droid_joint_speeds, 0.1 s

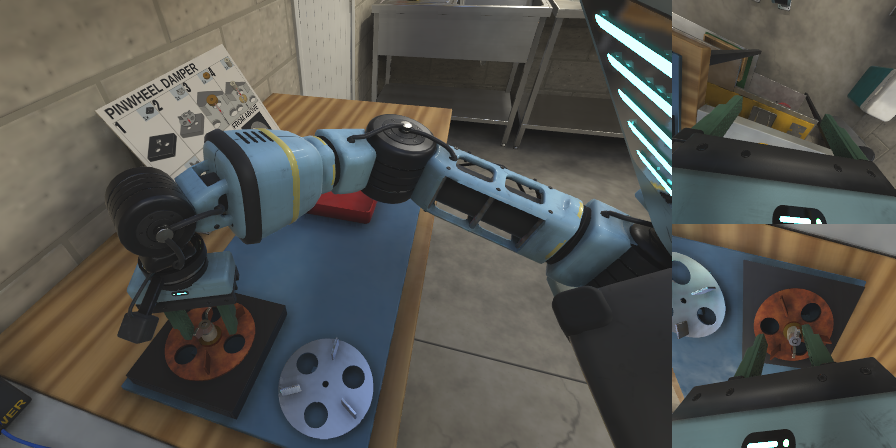R joints 141 25 -95 67 -78 98 -60, 633 -182 88, 0 0 -100, 98 22 0, 50. L joints 137 42 -65 114 -67 115 -101, 422 192 166, 0 0 -100, 0 100 0, 110. Torso joints 270. Base. Camera 414 64 510, 10 -74 -67, -99 -10 -4

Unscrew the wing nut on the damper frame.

[0.04, 0.16, 0.02, 0.44, 0.03, -0.03, 0.47, 0.55, 0.00, 0.00, 0.00, 0.01, 0.01, 0.00, 0.01, 0.00, 0.000, 0.000, 0.000, 0.00]
